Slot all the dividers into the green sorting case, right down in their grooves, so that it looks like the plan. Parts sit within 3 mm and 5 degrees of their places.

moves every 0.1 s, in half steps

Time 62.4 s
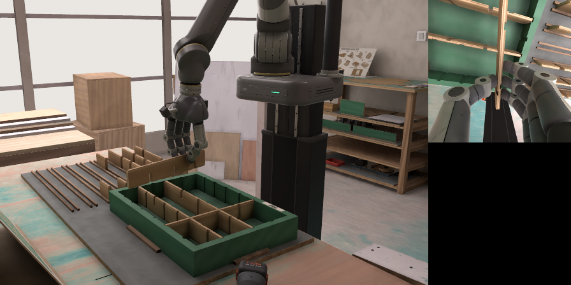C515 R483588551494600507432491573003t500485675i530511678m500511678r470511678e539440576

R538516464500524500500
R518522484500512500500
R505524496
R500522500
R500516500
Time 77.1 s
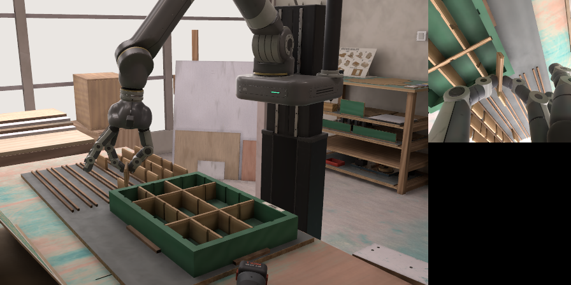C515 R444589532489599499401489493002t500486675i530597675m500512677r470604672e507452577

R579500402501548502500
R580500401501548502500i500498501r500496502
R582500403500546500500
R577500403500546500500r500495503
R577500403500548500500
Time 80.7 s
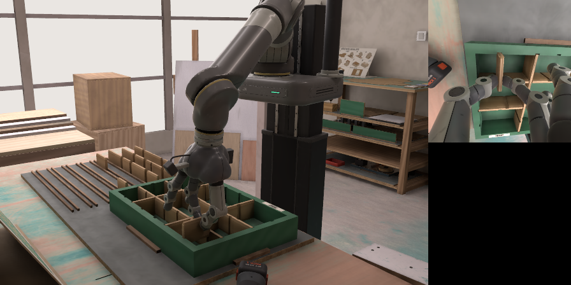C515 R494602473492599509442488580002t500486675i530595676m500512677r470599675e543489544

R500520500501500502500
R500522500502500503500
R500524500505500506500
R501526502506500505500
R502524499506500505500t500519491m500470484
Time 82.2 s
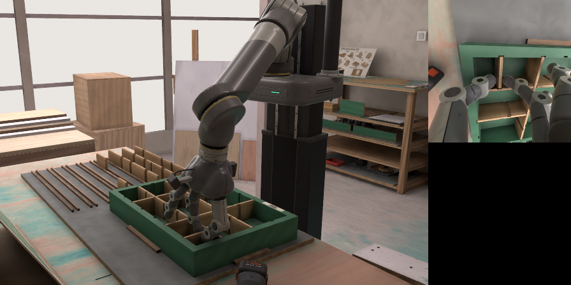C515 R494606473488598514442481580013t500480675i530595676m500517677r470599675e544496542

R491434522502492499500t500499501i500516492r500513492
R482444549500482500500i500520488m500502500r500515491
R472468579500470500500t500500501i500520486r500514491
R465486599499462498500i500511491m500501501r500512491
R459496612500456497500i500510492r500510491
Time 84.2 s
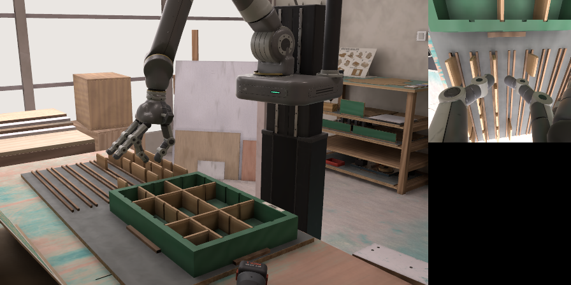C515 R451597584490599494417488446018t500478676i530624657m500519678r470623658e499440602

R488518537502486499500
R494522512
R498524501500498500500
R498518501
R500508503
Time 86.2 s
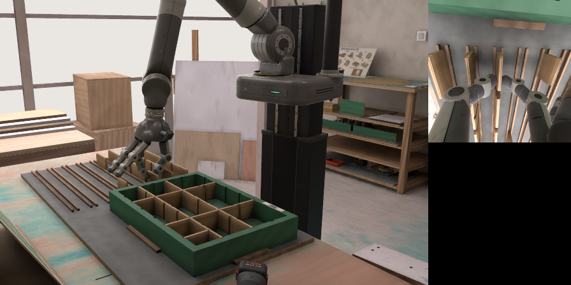C515 R450612586491599493420489442004t500484676i530624658m500511678r470621660e486450604

Rt500526485i500493506m500460474r500493505
R500490500t500525486i500492506m500461475r500492506
R500474500t500525487i500492506r500495504
R500446500i500492506r500498501
R500424500500502500500i500492505
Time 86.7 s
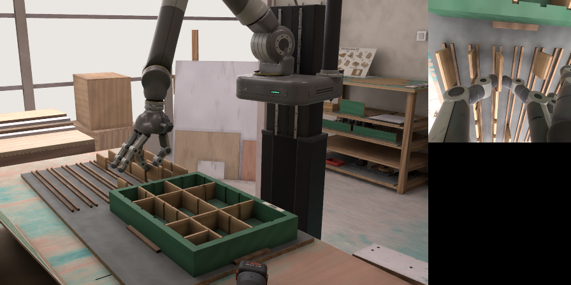C515 R450603586491599493420488442002t500486675i530611668m500511677r470609670e490445605

R502418493502506499500i500492505r500499500
R507426480502510499500i500492505r500495503
R514452452500522500500i500492505r500493504
R519478425500536500500e544496449
R524494409502546499500e537508437
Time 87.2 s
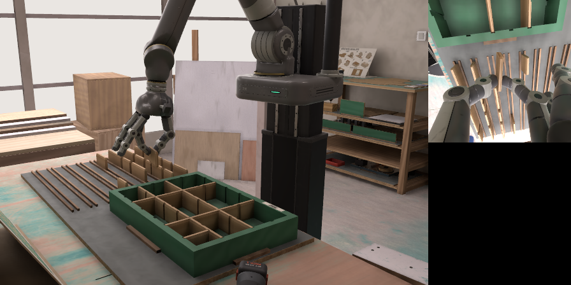C515 R453590574490599495409489461002t500486675i530600674m500511677r470602673e506436600

R524500403500550500500r500496502e536514435
R526500402500550500500e542520430
R528500398500552500500e551524421
R530500391501554502500r500497501e558530418
R531500386501558502500
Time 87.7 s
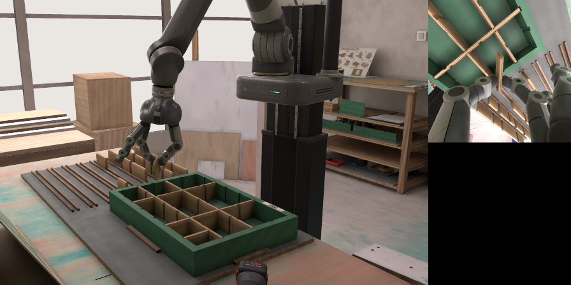C515 R461590546489599502401489511002t500486675i530600675m500511677r470598675e519442580

R532500380500562503500
R532500377500562503500r500497501
R532500377500560500500
R531500379498562501500
R530502387498558501500
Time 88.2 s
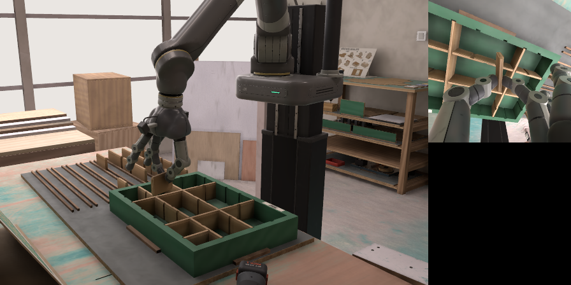C515 R471589513491599508425488565002t500486675i530600675m500511677r470594676e535458560

R527506404500548500500
R518510428500536500500
R510514460498520501500
R502516486498508501500
R500518497
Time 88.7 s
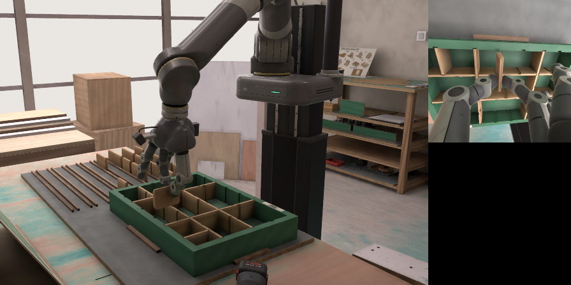C515 R475593500493599511442487580002t500486675i530600675m500511677r470594676e539471551

R497518500497500500500
R498512501
hold
R500498500
hold
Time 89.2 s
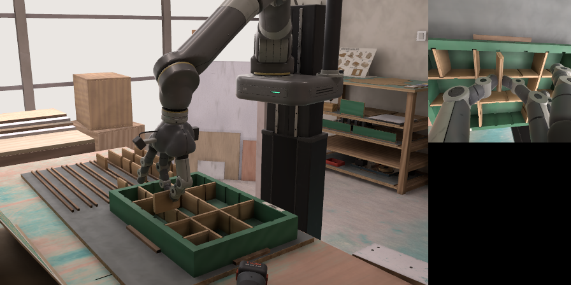C515 R475595500493599510442488581002t500486675i530600675m500511677r470594676e538472551

hold
R498502501
R500504500500500503500
R500506500
R500508500
R498510501
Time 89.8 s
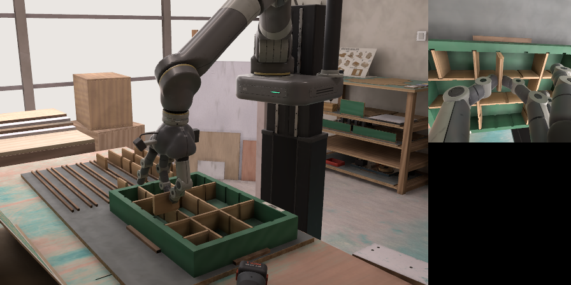C515 R475596499492599510442487581002t500486675i530600675m500511677r470594676e539473550

R500512500
R500512500
R500510500
R500510500
R500506500
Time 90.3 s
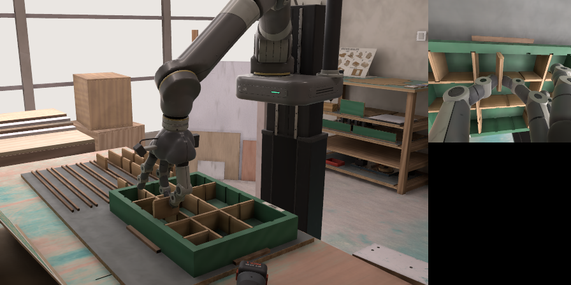C515 R475600499492599510442487581002t500486675i530600675m500511677r470594676e538474550

hold
hold
R500504500
R500510500
R500516500498500501500
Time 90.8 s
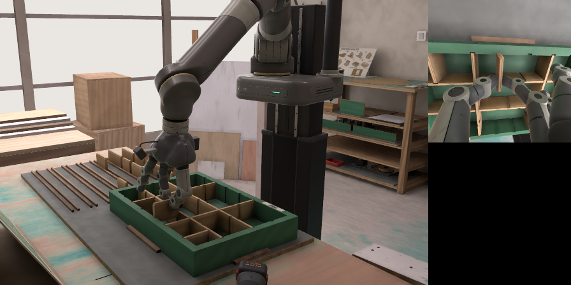C515 R474601499491599510442487581002t500486675i530600675m500511677r470594676e538475549

R500520500500500503500
R501524502502500503500
R500526500505500504500
R502526499506500505500
R500524500506500505500t500519492m500469483
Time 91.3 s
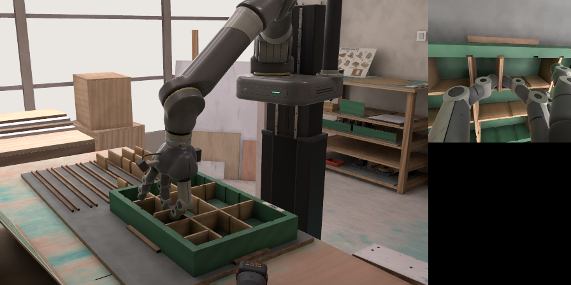C515 R475608499488598513443482580002t500486675i530600675m500511677r470594676e539481547

R500518500t500506497m500489495
R500512500t500499500m500501500
R498506501t500498500m500502500
Rt500497500m500502500
hold
hold
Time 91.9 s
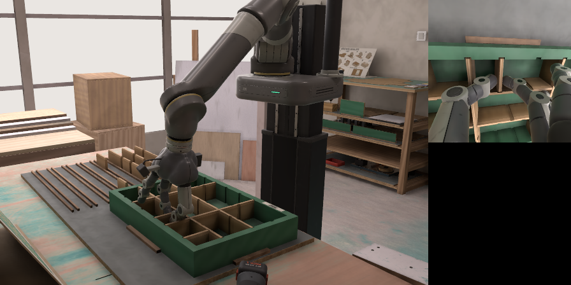C515 R475610499487598514443481580008t500483675i530600675m500514678r470594676e540484546

hold
R502488499t500496500m500502500
R500474500
R496450508500502500500i500506497m500504500r500507497
R494434522502508499500t500499501i500514491r500518490
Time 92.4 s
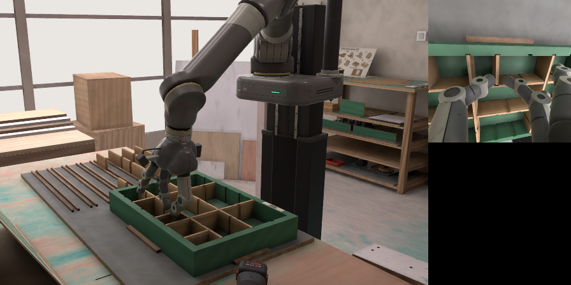C515 R474602501487598514444481581014t500479675i530603673m500517678r470598675e541480547

R486444548500518500500i500514491m500503500r500520489
R478470580499528498500i500511492r500518488
R470488603499536498500t500500501i500512491r500514490
R464496618499540498500t500499500i500510492r500509492
R465500622500542497500i500508493r500506495
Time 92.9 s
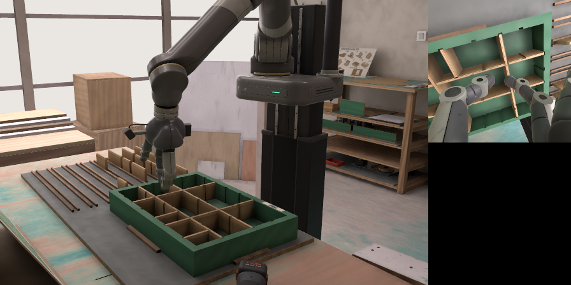C515 R467596526493599515471483594017t500479676i530622659m500519678r470622659e538467553

R465500622500542497500r500503497
R463500623499542498500
R463500623499544498500i500504496
R465498622500544500500
R465500622500542500500
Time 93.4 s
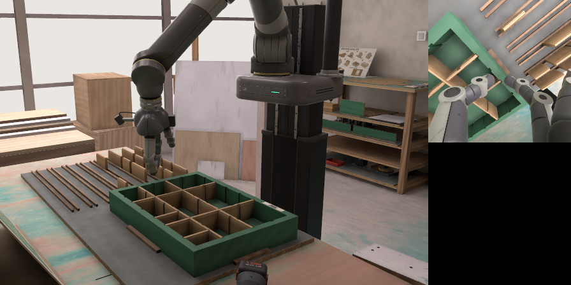C515 R456596560501599515512485598017t500478676i530622660m500519678r470624657e528460560

R465500622497542500500
R463500623498542501500
R466498624500542500500
R465498622500542500500
R465500622498542501500
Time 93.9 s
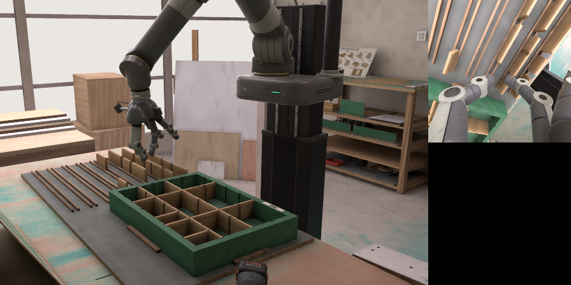C515 R446596593506599512550487586018t500478676i530622660m500519678r470624657e512458568

R466500624498542501500
R466500624498542501500
R467500618498542501500
R471506600498534501500
R480512576500526500500
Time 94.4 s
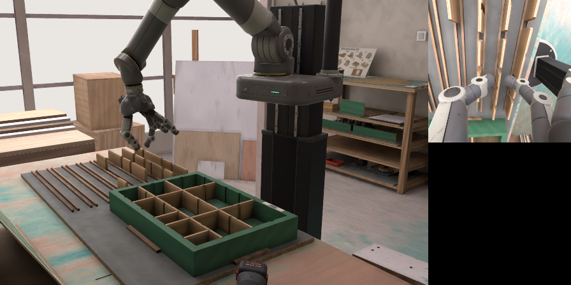C515 R437597624509599507578489562018t500478676i530622660m500519678r470624657e493460580

R488516544500516500500
R495520516
R498522504
R501520502501500502500
R501512502
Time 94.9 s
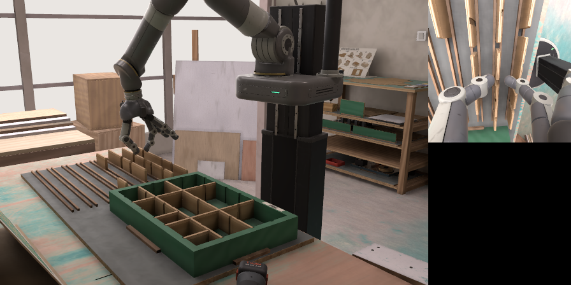C515 R436603628509599506581489558018t500478676i530622660m500519678r470624657e487465582

R500504500
hold
hold
R500508500
R500518500
R500526500
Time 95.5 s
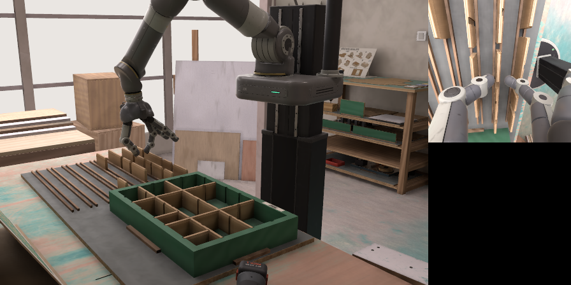C515 R436605628509599506581489558018t500478676i530622660m500519678r470624657e486466582

R500530500t500502500i500503497m500498500
R500528500t500504499i500502498m500492498r500499502
R500524500t500503500i500503497m500497500r500501500
R500518500t500504500m500496500
R500510500m500497501
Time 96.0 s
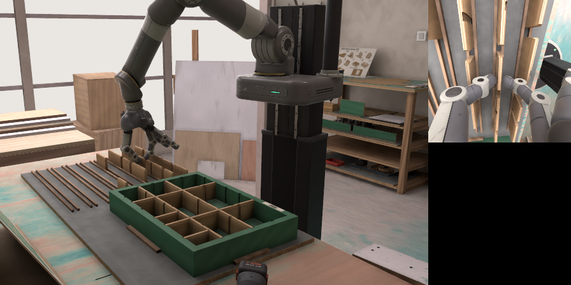C515 R436612628509599506581489558010t500481675i530621660m500515678r470625657e483471582

Rt500504501
Rt500504500m500496500
Rt500505498i500503497m500491496r500500499
Rt500514493i500500499m500475487r500498502
Rt500523487i500496503m500463477r500494505
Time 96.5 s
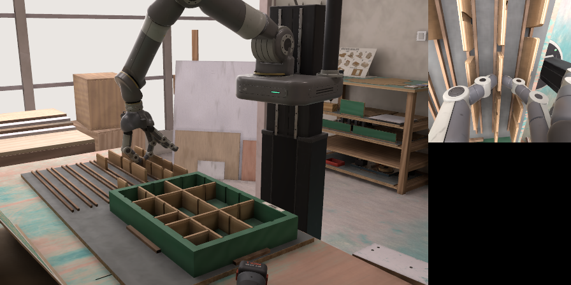C515 R436612628509599506581489558004t500485675i530619662m500512678r470621661e483471582

R500490500t500525487i500494505m500462476r500493506
R500474500t500525487i500495504m500461476r500492506
R500446500i500496503r500494505
R502424499500498500500r500495503
R502418493500496500500i500497502r500496503
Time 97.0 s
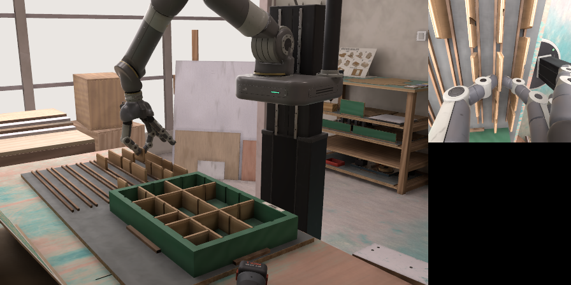C515 R436601628508599506580490559002t500486675i530611669m500511677r470611668e488464582

R505426481500492497500
R511452452500482497500
R518478418502470499500i500499501
R524494393502460499500
R529500380502454499500
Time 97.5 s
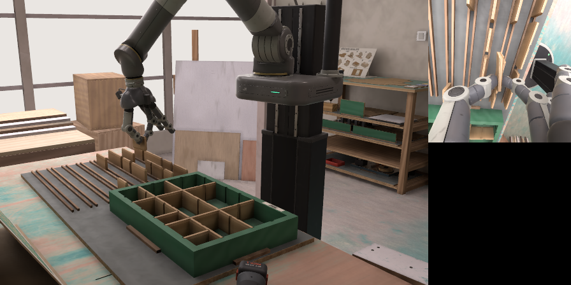C515 R440590612507599509566489575002t500486675i530608670m500511677r470608670e503455577

R529500377500452500500
R529500377500452500500
R531500376499452498500
R529500377499452498500
R529500377500452500500
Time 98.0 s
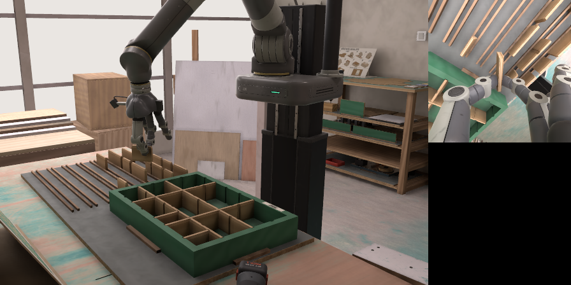C515 R449590578503599511525489596002t500486675i530606671m500511677r470608670e519453569

R529500377500452500500
R531500376500454500500
R529502377500454500500
R528502378500452500500
R529500377499452498500
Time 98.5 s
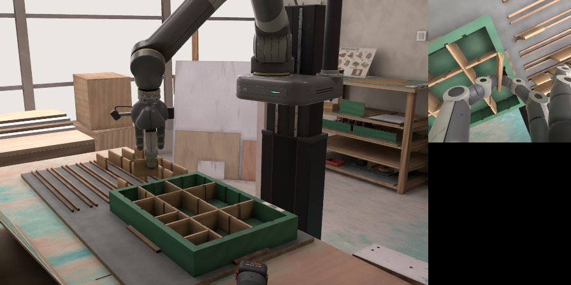C515 R457590544497599512480487597002t500486675i530606671m500511677r470608670e530457561

R529500380499454498500
R527500384498456501500
R525504401498462501500
R519506423498470501500
R510512457497482500500
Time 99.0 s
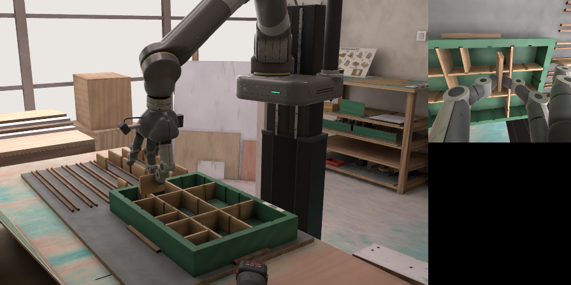C515 R465591515493599511445487582002t500486675i530606671m500511677r470608670e534465556

R502516483
R500520497500498500500
R500518500
R500510500
hold
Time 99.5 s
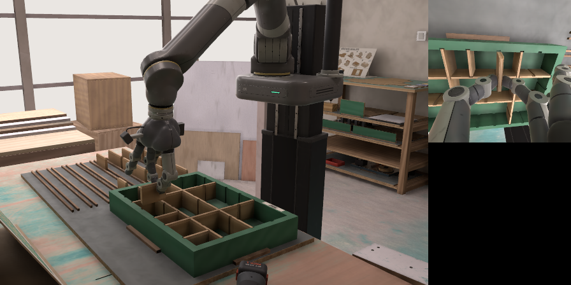C515 R465595512493599511442487580002t500486675i530606671m500511677r470608670e533468554

hold
R498500501
hold
hold
R500502500497500500500
R498504501
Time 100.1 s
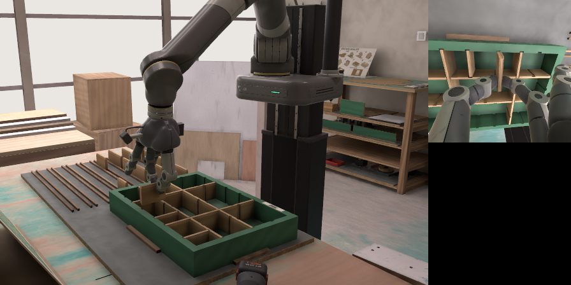C515 R465595512493599510442488580002t500486675i530606671m500511677r470608670e533467554

R498506501497500500500
R500508500
R500510500
R500510500
R500510500
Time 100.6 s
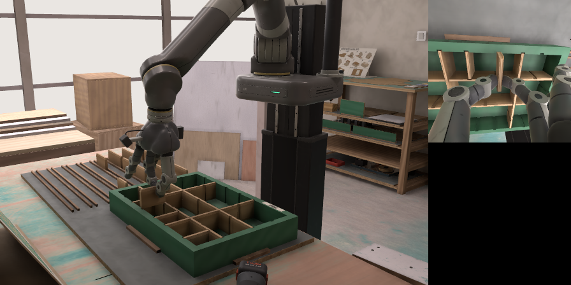C515 R465598513493599509442489581002t500486675i530606671m500511677r470608670e532468554

R500510500
R500512500
R500510500
hold
hold
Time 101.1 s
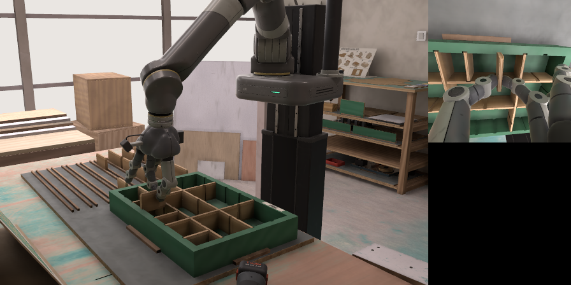C515 R465600513493599509442489581002t500486675i530606671m500511677r470608670e531470553

hold
hold
R500504500
R501510502498500501500
R501516502500500503500
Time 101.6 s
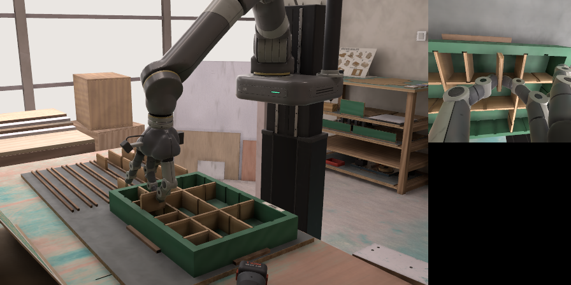C515 R465601513493599508442489581002t500486675i530606671m500511677r470608670e531470553

R501520502501500504500
R502524499505500506500
R502526499509500508500
R500524497512500509500
R502522499510500507500t500519491m500470484
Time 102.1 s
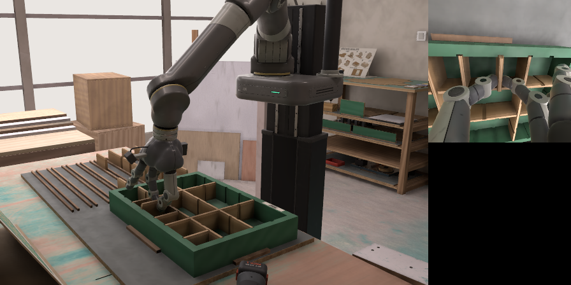C515 R465608513487598514443481580002t500486675i530606671m500511677r470608670e535477549

R500518500506502505500t500506498i500501500m500489496
R500514500t500499500m500500499
Rt500498500m500501499
Rt500496500i500500501m500502499
Rt500496500i500498502m500502500
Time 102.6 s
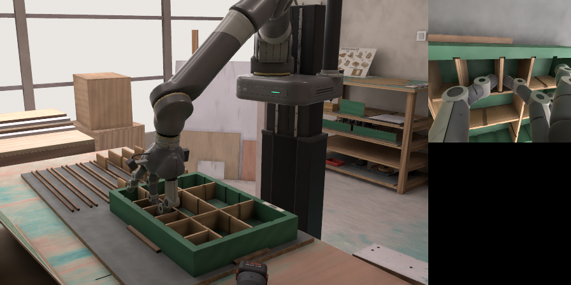C515 R465610513485597517444478580008t500483675i530607671m500514677r470608670e537480547

Ri500499501m500502500
R500500500i500503498m500503500r500502499
Ri500509494m500503500r500508494
R500498500t500498501i500514490r500507495
R500488500i500511492m500502501r500512490
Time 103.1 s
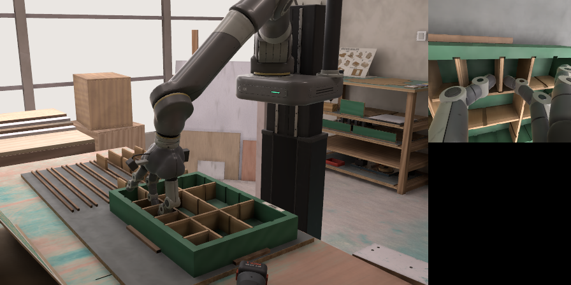C515 R465610513485597517444478580014t500480675i530612668m500518677r470611668e537480547

R498474501i500506495r500510492
R497450510500496500500i500505496r500507495
R495434524502492499500i500507494r500506495
R489444551499486498500i500507494r500505496
R480470583499476498500r500506495
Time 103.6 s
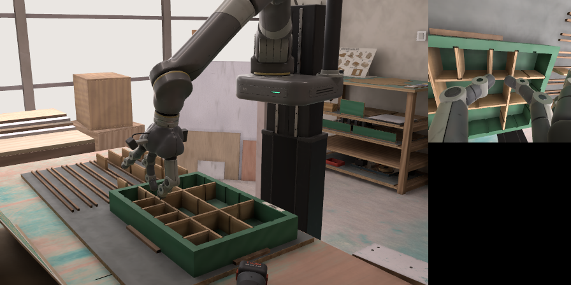C515 R464598518484598515439478576017t500479676i530623659m500519678r470621661e538469552

R474488611500468497500
R472496625500464497500
R471498630499462496500
R471498630499462496500
R471500627499464498500
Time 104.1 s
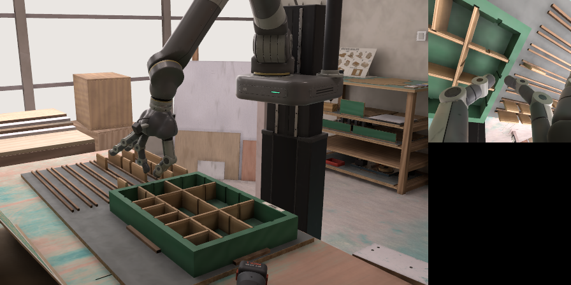C515 R456596551483598508416481550017t500479676i530624658m500519678r470625657e524451569

R472500622499464498500
R474498615500466497500
R475498609500468497500e439474579
R474500608500470497500e446480574
R474500611500468497500e447484578
